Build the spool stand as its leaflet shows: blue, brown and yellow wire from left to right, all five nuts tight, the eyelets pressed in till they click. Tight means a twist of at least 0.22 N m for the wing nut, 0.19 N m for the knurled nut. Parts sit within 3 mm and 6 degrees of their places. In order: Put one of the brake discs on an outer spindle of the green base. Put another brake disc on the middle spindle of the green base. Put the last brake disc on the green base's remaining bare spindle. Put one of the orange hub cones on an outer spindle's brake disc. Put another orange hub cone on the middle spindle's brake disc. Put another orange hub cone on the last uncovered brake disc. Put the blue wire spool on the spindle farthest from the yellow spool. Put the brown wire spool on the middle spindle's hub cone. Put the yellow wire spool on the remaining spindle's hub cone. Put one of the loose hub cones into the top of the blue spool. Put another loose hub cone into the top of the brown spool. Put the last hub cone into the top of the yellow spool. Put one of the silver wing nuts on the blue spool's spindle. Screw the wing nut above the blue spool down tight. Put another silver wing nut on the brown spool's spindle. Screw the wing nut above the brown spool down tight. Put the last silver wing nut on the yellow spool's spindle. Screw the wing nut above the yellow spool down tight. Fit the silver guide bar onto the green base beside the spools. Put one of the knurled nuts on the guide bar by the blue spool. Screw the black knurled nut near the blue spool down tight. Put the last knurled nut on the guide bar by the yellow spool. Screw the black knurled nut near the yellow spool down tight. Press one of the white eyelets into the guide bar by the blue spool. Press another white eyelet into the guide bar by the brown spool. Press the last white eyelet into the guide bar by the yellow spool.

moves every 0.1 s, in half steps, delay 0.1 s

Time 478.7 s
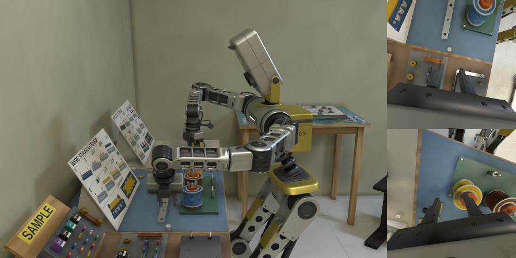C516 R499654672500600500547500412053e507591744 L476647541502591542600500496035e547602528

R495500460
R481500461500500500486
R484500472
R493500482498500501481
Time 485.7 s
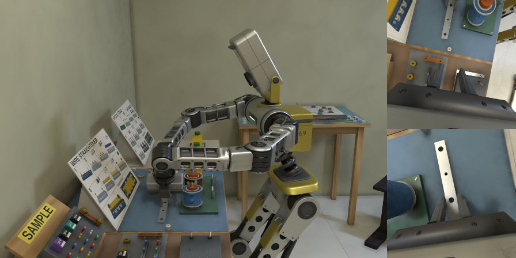C516 R468679606498591458400500504026e496613694 L476647541502591542600500496035e547602528

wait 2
R500474500
R500446500
R504420502
R512408505
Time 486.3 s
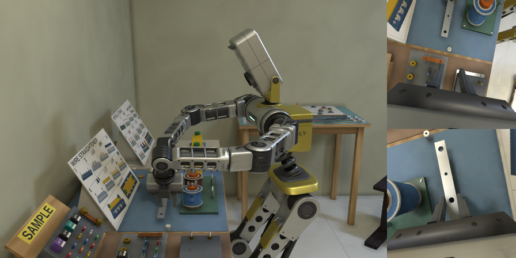C516 R468673606498591458400500504026e496610695 L476647541502591542600500496035e547602528

R527406514
R545414520
R561428527
R572440533e504452546
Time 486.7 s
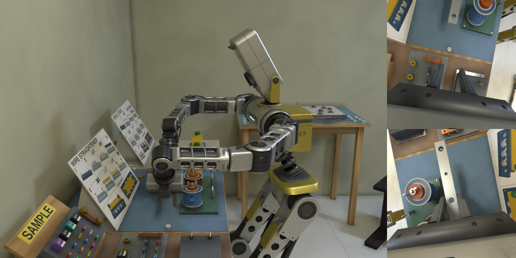C516 R475652610498591458400499504026e495599701 L476647541502591542600500496035e547602528

R580454537e507458549
R587466539e509466545
R590480539e510470544
R591494541
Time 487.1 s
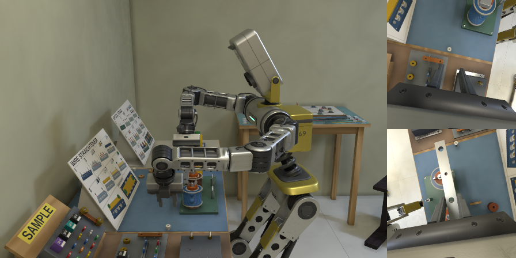C516 R493643618498590458400499504026e496590712 L476647541502591542600500496035e547602528

R590512542
R585530539
R571552532
R553568523
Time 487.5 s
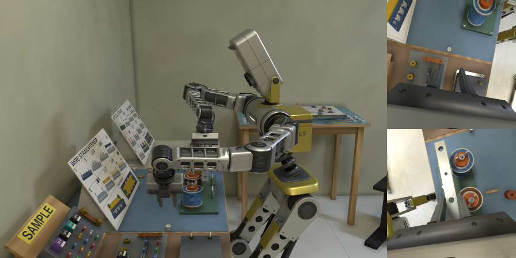C516 R511647626498590457400499504026e498587719 L476647541502591542600500496035e547602528

R530566514
R512552505
R504528502
R500508500
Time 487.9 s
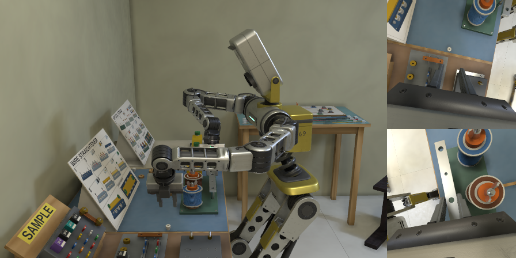C516 R517659629498591458400500504026e497594720 L476647541502591542600500496035e547602528

hold
hold
R500506500500498500500
R499514498
R499518498
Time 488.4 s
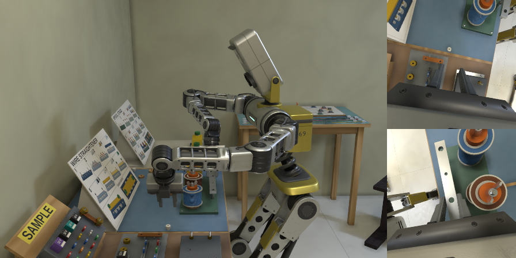C516 R517661629499591458400500503026e497595719 L476647541502591542600500496035e547602528

R500516500
R500516500
R500518500
R500518500
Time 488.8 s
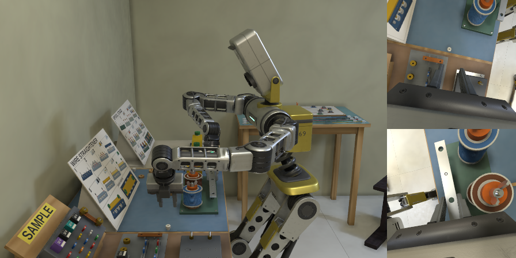C516 R517665629499591458400500503026e496598719 L476647541502591542600500496035e547602528

R500516500
R498510501
hold
hold
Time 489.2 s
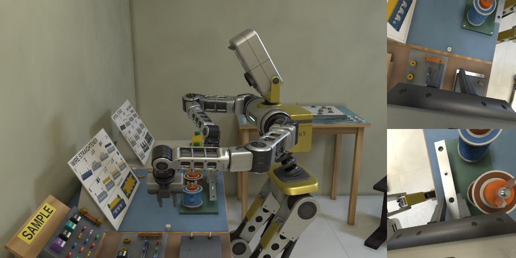C516 R517668629499590457400500503026e496600719 L476647541502591542600500496035e547602528

R500502500502498499515
R500502500502498499508
hold
hold
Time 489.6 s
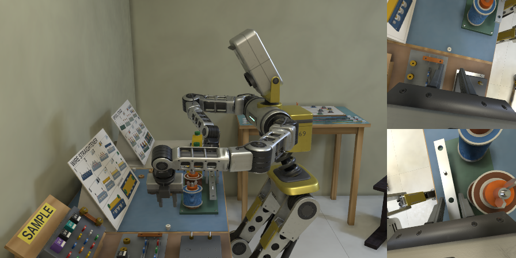C516 R517668629500591458400501502034e496600719 L476647541502591542600500496035e547602528

hold
hold
R500472500e501474502
R498446501500502500500
R491428505498506501500
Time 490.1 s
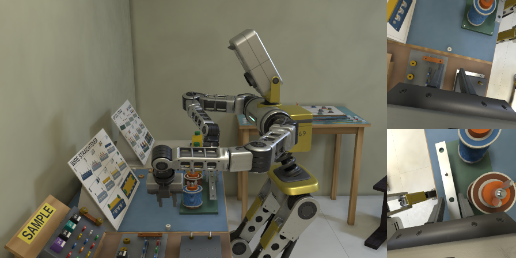C516 R517664629500591458400501502034e496598719 L476647541502591542600500496035e547602528

R481424511496510501503
R456434526493514501500
R432452541493518501500
R416472549493522501500
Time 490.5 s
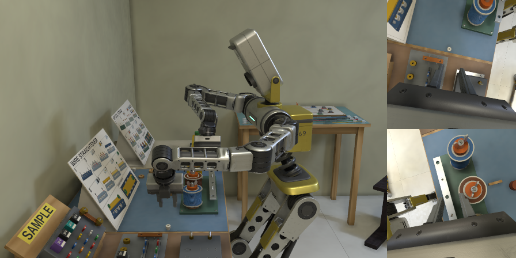C516 R510649633495589455401500511037e499591726 L477647541502591542600500496035e547602528

R412488550493522501500e530506567
R407498551491522502500e530510561
R406504553491522502503
R409510553491522502500
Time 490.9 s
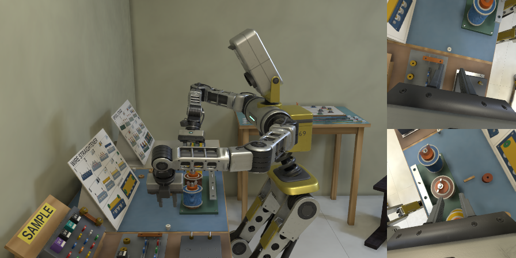C516 R491647644486586451404500527037e505592741 L476647541502591542600500496035e547602528

R409514553493522504500
R407516551494522505500
R407518551494522505500
R409522550493522504500
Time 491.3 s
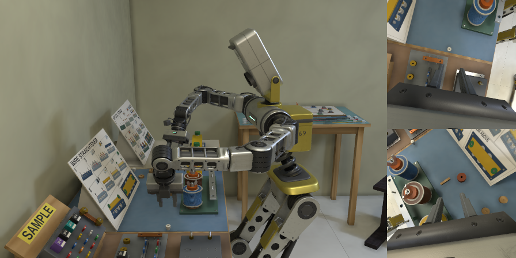C516 R471650655476583449409500543040e510596749 L476647541502591542600500496035e547602528

R409522550491522505503e508512509
R409524550492522506500
R408524549494522505500
R408528549494522505500
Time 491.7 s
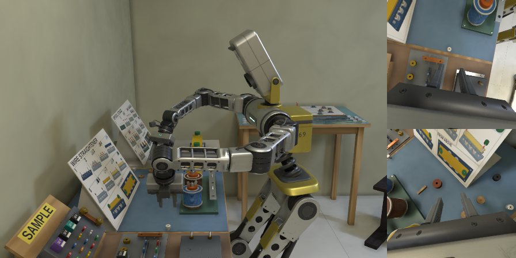C516 R451655666465579449418500557043e512600751 L476647541502591542600500496035e547602528

R408532546492522506500
R408534543492522506500
R408536540495522507500
R410540533495520507500
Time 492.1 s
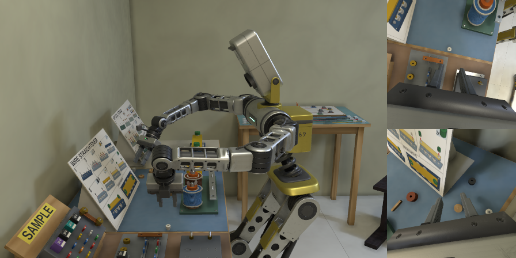C516 R430662676454575452428501569043e510606749 L476647541502591542600500496035e547602528

R417544525495520507500
R435540510497516505500
R456530495498510504500
R478518492
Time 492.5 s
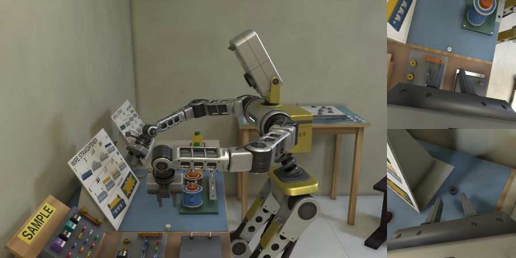C516 R415671680446572456437500578043e505612741 L476647541502591542600500496035e547602528

R495506497498502501500
R500500500
hold
R497502497
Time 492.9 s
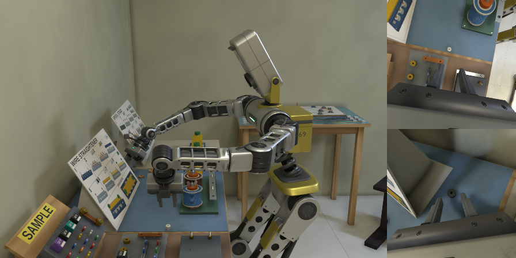C516 R413672680445571456438500579043e504614738 L477647541502591542600500496035e547602528

R488514489
R477528482
R476532478
R480526483
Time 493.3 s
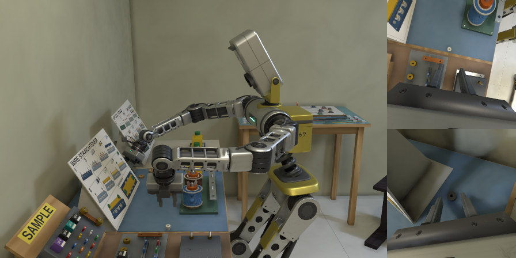C516 R410676677445571456438500578043e502617734 L476647541502591542600500496035e547602528

R488516492
hold
R500500500
R502500499500500500472
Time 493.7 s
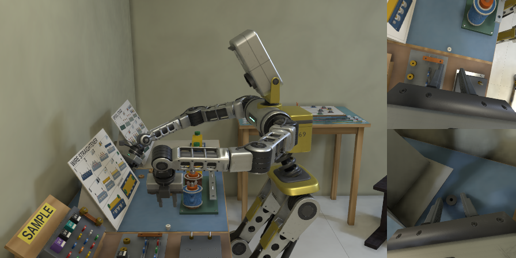C516 R408679675445571456438500578043e501620729 L476647541502591542600500496035e547602528

R500500500
hold
hold
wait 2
R517476512501498502500
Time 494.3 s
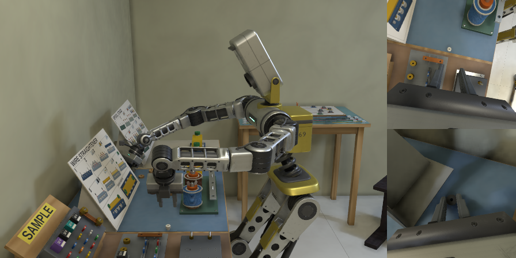C516 R408679675445571456438500579024e501620729 L476647541502591542600500496035e547602528

R541452521501494502500
R563436523500490500500e529448578
R579434510499486498500e538450577
R589434494499484498500e538454567
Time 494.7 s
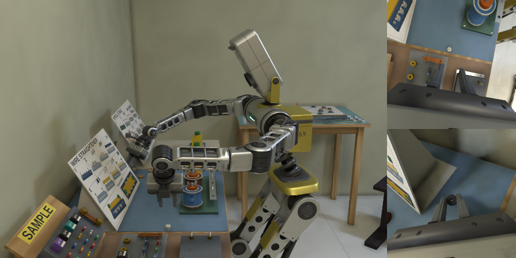C516 R415671678446571454435499576024e505613740 L476647541502591542600500496035e547602528

R594438481499482498500
R597446469502482499500
R596452459502484499500
R594458450499484498500
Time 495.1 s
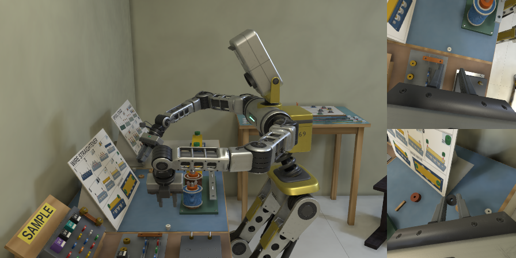C516 R438656674453571448425499567024e513605752 L476647541502591542600500496035e547602528

R593462446499484498500
R595466442500484500500
R592470439500484500500
R590474436500482500500e491486489
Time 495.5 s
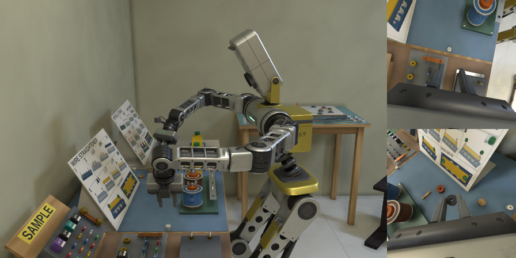C516 R458648662459571443418499558024e516601756 L476647541502591542600500496035e547602528

R590480433499482498500e485482482
R590484430499484498500
R590488430500484500500
R587490430500484500500
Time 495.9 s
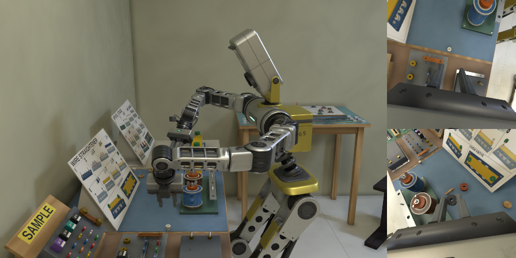C516 R477644648466571438412500547024e513598753 L477647541502591542600500496035e547602528

R586496428500484500500
R586500425500484500500
R585506424500484500500e457502427
R582514424499484498500e459506422
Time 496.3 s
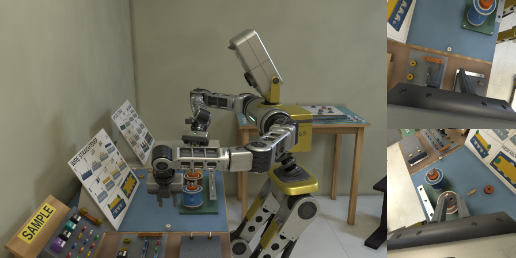C516 R496643632474571434407499537024e505599742 L476647541502591542600500496035e547602528

R579524426499484498500
R573540431500484500500
R562552440500484500500
R542558463500488500500
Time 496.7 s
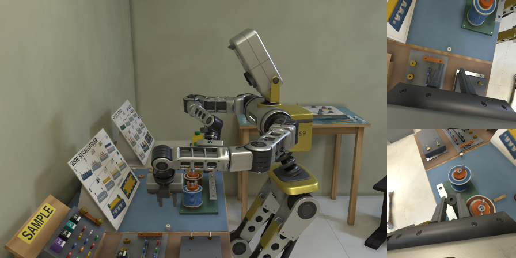C516 R512650616482571432403500525024e497603723 L476647541502591542600500496035e547602528

R520552483500492500500e497534481
R505530496
R501510502
hold
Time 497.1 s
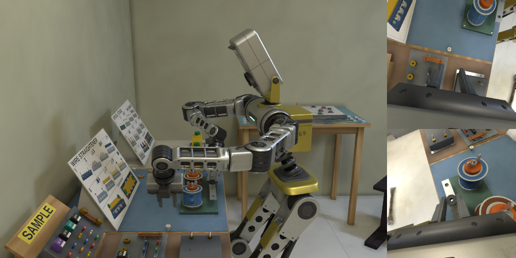C516 R516659613485571431402500520024e496611717 L476647541502591542600500496035e547602528

R500500500
hold
R500506500
R498512501
R498514501
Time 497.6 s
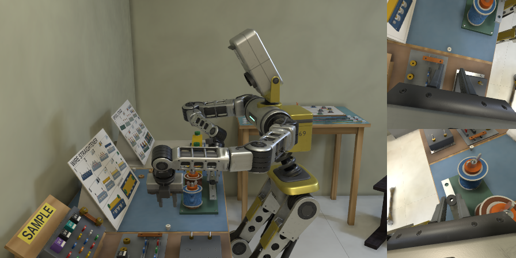C516 R516659613485571431402500520024e496611717 L476647541502591542600500496035e547602528

R500514500
R500512500
R500512500
hold
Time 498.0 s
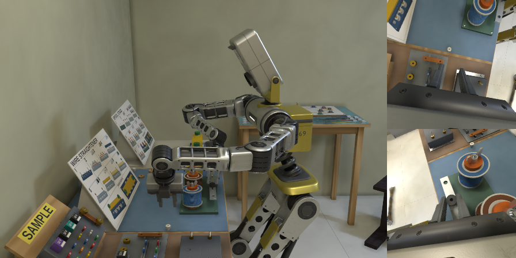C516 R516662613485571431402500521024e497613717 L476647541502591542600500496035e547602528

hold
hold
R500504500
R500508500500500500515
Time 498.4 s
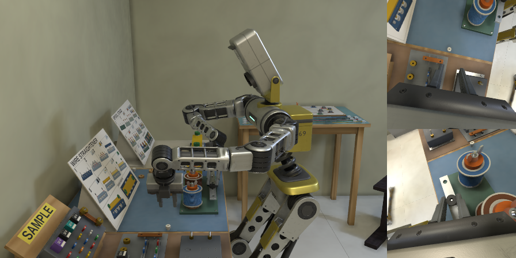C516 R516663613485571431402500521024e497614717 L476647541502591542600500496035e547602528

R500506500500500500505
hold
hold
R500500500502500499500
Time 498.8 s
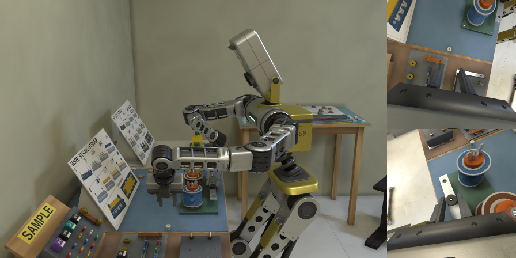C516 R516664613485571431402500521029e497615717 L476647541502591542600500496035e547602528

R500502500513500497500
R499502498526500494500
R500502500533500493500e488438445
R501502502536500493500
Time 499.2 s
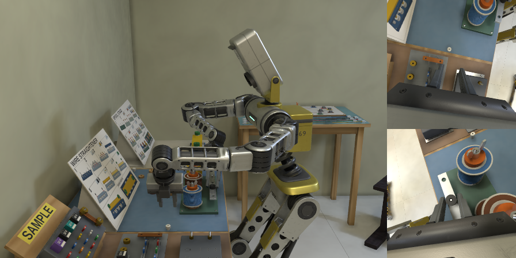C516 R516665613488580441402500521029e496611713 L476647541502591542600500496035e547602528

R501502502536500493500
R500500500533500493500
R498500501533500493500
R501500502533500493500
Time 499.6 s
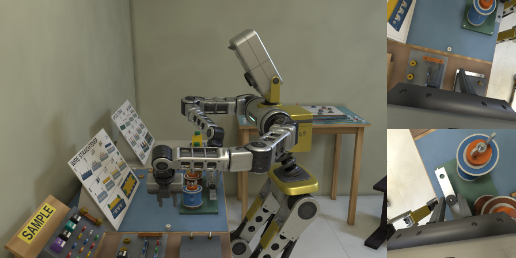C516 R516665613492593463402500521029e495600701 L476647541502591542600500496035e547602528

R501502502533500493500
R500502503535500492500
R500500503535500492500
R501500502532500494500
